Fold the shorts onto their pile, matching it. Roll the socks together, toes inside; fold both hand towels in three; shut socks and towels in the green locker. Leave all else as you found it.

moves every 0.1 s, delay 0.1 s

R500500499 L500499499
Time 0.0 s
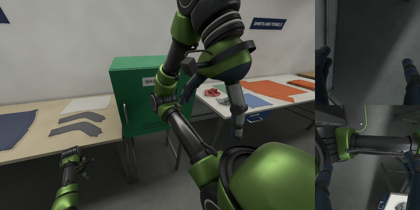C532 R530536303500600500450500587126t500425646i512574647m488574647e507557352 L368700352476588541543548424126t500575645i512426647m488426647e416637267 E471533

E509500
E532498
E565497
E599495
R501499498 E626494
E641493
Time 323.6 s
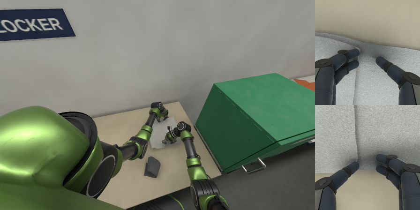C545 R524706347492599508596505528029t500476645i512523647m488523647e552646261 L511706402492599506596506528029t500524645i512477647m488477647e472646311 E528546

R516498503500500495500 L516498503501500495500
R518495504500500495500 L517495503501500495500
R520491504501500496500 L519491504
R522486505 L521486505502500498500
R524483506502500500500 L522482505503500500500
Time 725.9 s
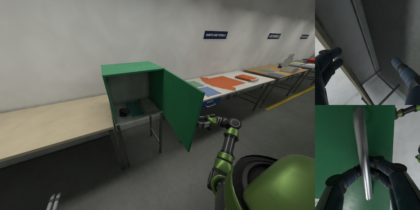C531 R560615383401502485515500401000t500496644i512502645m488502645e575646306 L354698299445549567491577436090t500554646i512446647m488447647e449663213 E476532

R460499483500508501500t500499500i500503501
R459499485500508501500
R458499486500509501500m500501500
R458498488500509500500t500508496i500495497m500495497
R458499489500508500500t500510495i500493496m500493496
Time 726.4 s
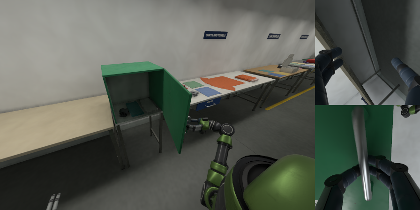C531 R543615378400502497503500400000t500495644i512504646m488504645e564655295 L354698300445549567491577436090t500554646i512446647m488447647e449663214 E476532

R458499490500508500500t500503499i500499499m500498499
R457499491500508500500t500500501i500501501m500501501
R457499493500509500500t500499501i500501501
R457499494501508500500
R457499496501508500500t500501500
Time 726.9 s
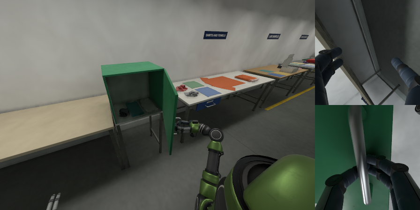C531 R525615375400502509491500400000t500495644i512505646m488505646e555660285 L354698300445549567491577436090t500554646i512446647m488447647e449663214 E476532

R457499497500508501500 L500500499
R457499498500509500500
R458500499500509500500i500499500m500499500
R458499501500509500500
R458499502500508500500
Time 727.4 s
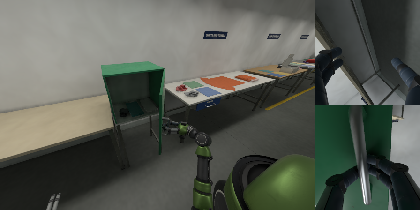C531 R508615375402502521479500402000t500495644i512505646m488505646e548662276 L354698300445549567491577436090t500554646i512446647m488447647e449663214 E476532

R458499504501508500500
R458500505501508500500t500501500
R458500506500509500500
R458499507500509501500i500499499
R459499508500509501500t500502499i500498499
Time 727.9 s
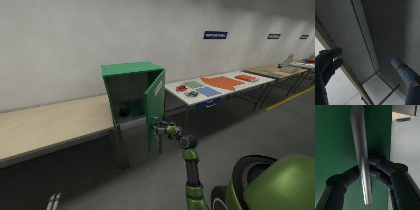C531 R490615378405502532468500405000t500495645i512505646m488505646e545662273 L354698300445549567491577436090t500554646i512446647m488447647e449663214 E476532

R459499510500508500500
R460499511500508500500
R460499512500508500500
R461499514500509500500
R461499515501509500500
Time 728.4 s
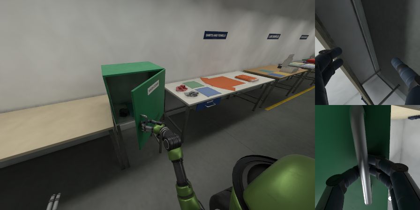C531 R473615383410502543457500410000t500496644i512505646m488505646e541661276 L355698300445549567491577436090t500554646i512446647m488447647e449663214 E476532

R462499516501509500500
R462499517500508500500
R463499518500508500500
R463499520500508500500
R464499521500509500500
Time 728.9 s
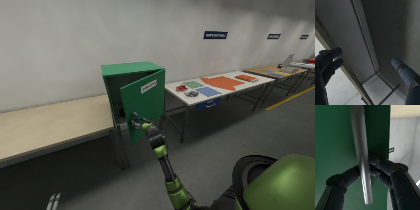C531 R457615391416502554446500416000t500496644i512505646m488505646e533659284 L355698300445549567491577436090t500554646i512446647m488447647e449663214 E476532

R465499522500509500500
R465499522500509500500
R466499524500508500500
R467499525500508500500
R468499526500508500500
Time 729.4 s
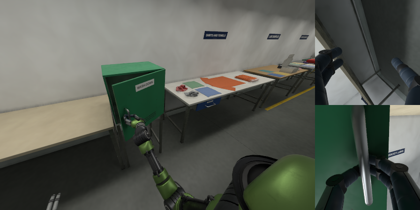C531 R443614402423502563437500423000t500496644i512505646m488505646e522654293 L355698300445549567491577436090t500554646i512446647m488447647e449663214 E476532

R469499526500509500500
R470499527500509500500
R471499528500508500500t500508496i500493497m500493497
R473499528500508500500t500515492i500487494m500488494
R476499527500507500500t500518490i500485493m500485493
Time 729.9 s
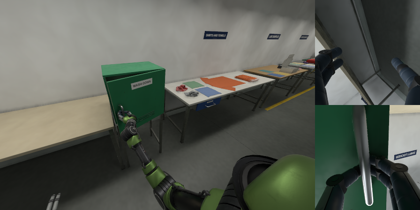C531 R430615413431502572428500431000t500498644i512503645m488503645e510646302 L355698300445549567491577436090t500554646i512446647m488447647e449663214 E476532

R478499524500507500500
R482499523500506500500
R484499521500506500500t500515491
R486499519500505500500t500514492i500488494m500488494
R488499516500504500500
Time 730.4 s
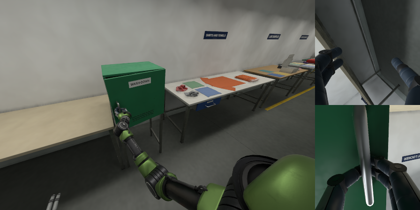C531 R422615423437501578422500437000t500499643i512502645m488502645e501636309 L355698299445549567491577436090t500554646i512446647m488447647e449663213 E476532

R490499514500504500500t500510495i500492496m500492496
R492498512t500503498i500497498m500497498
R495498509500502500500t500498501i500501501m500502501
Rm500501500
hold
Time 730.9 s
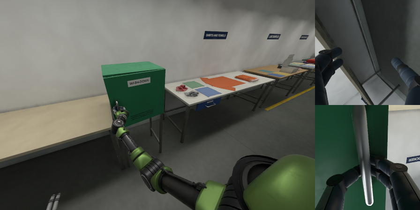C531 R418614428440501580420500440000t500497644i512504646m488505646e497630313 L355698299445549567491577436090t500554646i512446647m488447647e450663213 E476532

hold
R501499499i500499499
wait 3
R502500500
R503500500
hold
hold
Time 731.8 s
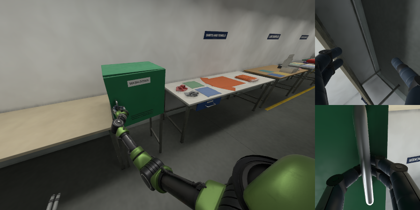C531 R418615429441501580420500441000t500496644i512504646m488505646e497630313 L355698299445549567491577436090t500554646i512446647m488447647e450663213 E476532

hold
R501499500
R500499501499501500500
R498499503
R497498504m500499500
R497499505500501500500
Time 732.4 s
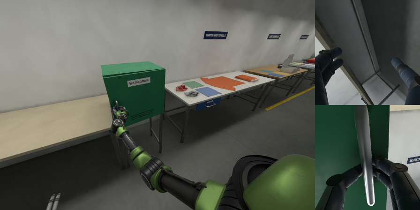C531 R418615429441502581419500441000t500496644i512504646m488505646e496629313 L355698299445549567491577436090t500554646i512446647m488447647e450663213 E476532

R498498505
R498499505500502500500i500500499
R498499504
R498499504500502500500
R498499504i500499500
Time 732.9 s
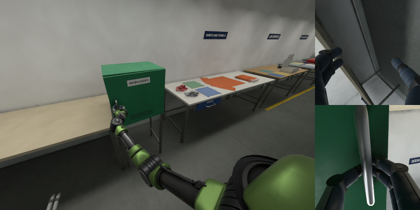C531 R416615432443502582418500443000t500497644i512505646m488505646e494626315 L355698299445549567491577436090t500554646i512446647m488447647e450663213 E476532

R498499505
R498499505500501500500t500508496i500493498m500493497
R498498505t500515491i500487494m500487494
R498499505500502500500t500517490i500486493m500486493
R498499504i500486493
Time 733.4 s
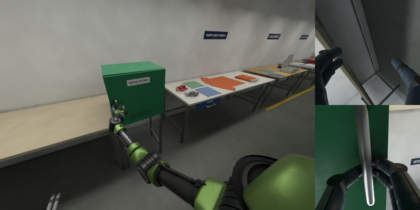C531 R415615434444502583417500444000t500499643i512503645m488503646e492622317 L355698299445549567491577436090t500554646i512446647m488447647e450663213 E476532

R498499504i500487493m500487493
R498498504500501500500i500487493
R498498504
R498498504500501500500
R498499503500501500500t500512493i500490495m500490495
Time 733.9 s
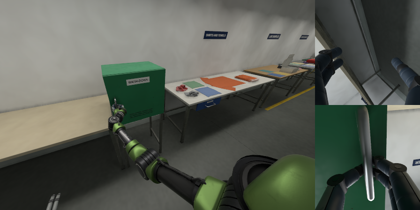C531 R414615436445502584416500445000t500499643i512502645m488502645e490618319 L355698299445549567491577436090t500554646i512446647m488447647e450663213 E476532

R499499504500502500500t500506497i500495498m500495498
R499499504t500499500i500500499m500501500
R499499505t500497501i500502500m500502500
R499500503500501500500i500501500m500501500
R500498502
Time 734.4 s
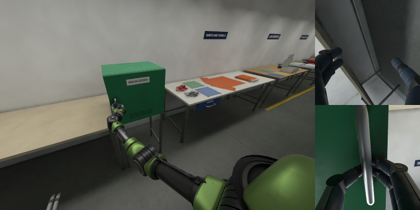C531 R413615438447502585415500447000t500497643i512504646m488504645e489614320 L355698299445549567491577436090t500554646i512446647m488447647e450663213 E476532

R502499499500500500500t500503499i500497499m500497499
Rt500511494i500491496m500491496
Rt500516490i500486493m500486493
hold
R502498499t500514492
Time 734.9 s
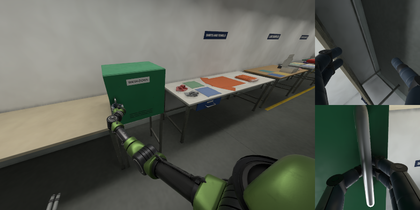C531 R413615438447502585415500447000t500500642i512502645m488502645e489614320 L355698299445549567491577436090t500554646i512446647m488447647e450663213 E476532

Rt500514493i500487494
Rm500488494
Rt500507496i500493496m500493496
Rt500496500i500502499m500502500
Rt500488503i500509502m500509502
Rt500488503i500509502m500509502
hold
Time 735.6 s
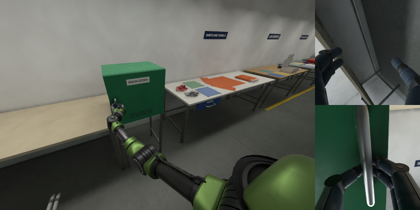C531 R413615438447502585415500447000t500492644i512509646m488508646e489614320 L355698299445549567491577436090t500554646i512446647m488447647e450663213 E476532

Rt500491502i500506501m500506501
R502499500i500503500
R502499500t500490502i500504500m500504500
Rt500491502
R502499500t500489502i500504500m500504500
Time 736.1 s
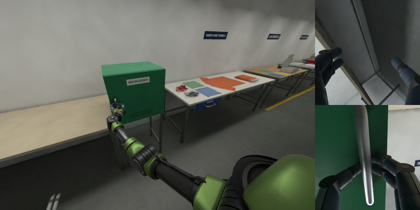C531 R413615438447502585415500447013t500485645i512515647m488515647e489615320 L355698300445549567491577436090t500554646i512446647m488447647e450663214 E476532

R502499500t500490502
hold
Rt500493502
Rt500492502i500503500m500503500
R502499501
R502499501t500492501
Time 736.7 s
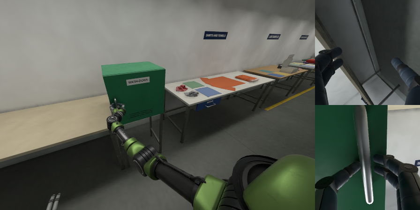C531 R413615438447502585415500447024t500478646i512519647m488520647e489615320 L355698300445549567491577436090t500554646i512446647m488447647e450663214 E476532

hold
Rt500492501i500503500m500503500
R502499501
Rt500491501i500505500m500504500
Rt500492500
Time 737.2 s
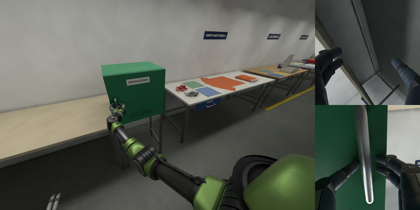C531 R413615438447502585415500447033t500473646i512523647m488523647e489615320 L355698300445549567491577436090t500554646i512446647m488447647e450663214 E476532

R502499500
hold
Rt500494500i500503499m500503499
Rt500496500
Rt500494500i500504500m500505500
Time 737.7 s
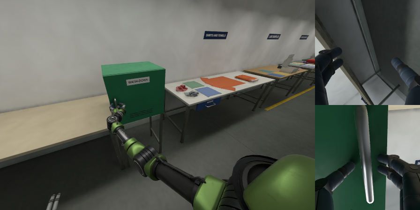C531 R413615437447502585415500447043t500466645i512527646m488527646e489616320 L355698300445549567491577436090t500554646i512446647m488447647e450663214 E476532

Rt500496500
Rt500495500i500505500m500505500
R502499499
R503499498t500494501i500505500m500505500
R507499490
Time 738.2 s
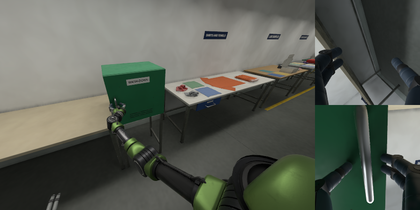C531 R413615437447502585415500447055t500461645i512533646m488533646e489616319 L355698299445549567491577436090t500554646i512446647m488447647e450663213 E476532

R512499482t500495500i500505500m500505500
R516499474t500500499m500504500
R519498471t500500499i500505500m500505500
R519498471t500501500m500504500
R520499472t500498500i500505500m500505500
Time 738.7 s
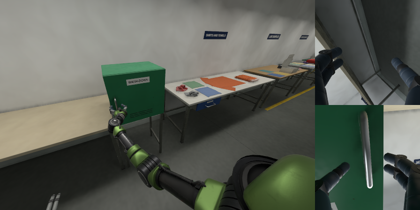C531 R419614428447503585415500447064t500458645i512539647m488539647e495629312 L355698299445549567491577436090t500554646i512446647m488447647e450663213 E476532

R525505472498501500500
R532511472497502499500t500497500i500504500m500504500
R537516472496503499500t500497500i500503500m500503500
R539518472495503499500t500496500i500504500m500504500
R540519472495503499500
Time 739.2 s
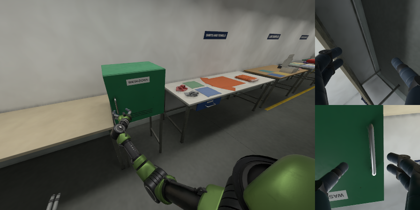C531 R431619417449507586414499449073t500454645i512544647m488544647e504642303 L355698299445549567491577436090t500554646i512446647m488447647e450663214 E476532

R540519472495503499500t500497500i500504500m500504500
R540519472495503498500t500497500
R539519472495503498500t500496500i500504500m500504500
R539519472495504498500t500496500
R539519472495504499500t500497500i500504500m500503500
